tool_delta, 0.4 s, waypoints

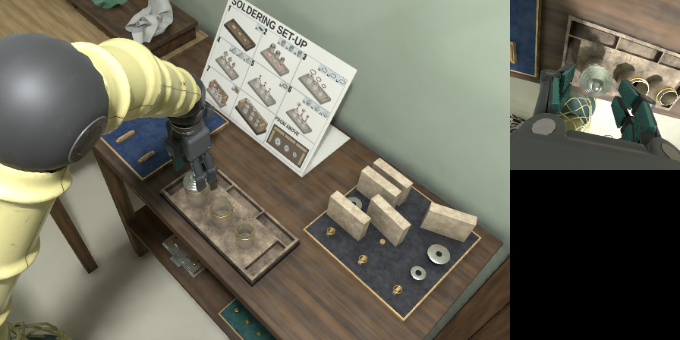R -132 848 648, 0 100 0, 69 0 -73, 68. Camera 977, 0 79 61, 100 0 0

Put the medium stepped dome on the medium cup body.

R522448472
